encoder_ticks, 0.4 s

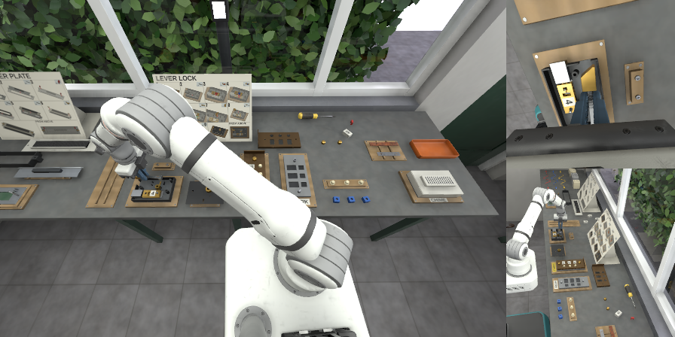R joints -57 52 77 0 51 -24, 412 545 82, 0 0 -100, 99 -15 0, 7. Torso joints 545. Base. Camera -7 146 742, 54 -4 -84, -7 -100 0
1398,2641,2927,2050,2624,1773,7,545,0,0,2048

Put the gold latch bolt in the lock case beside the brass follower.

1390,2675,2890,2052,2623,1724,0,545,0,0,2048
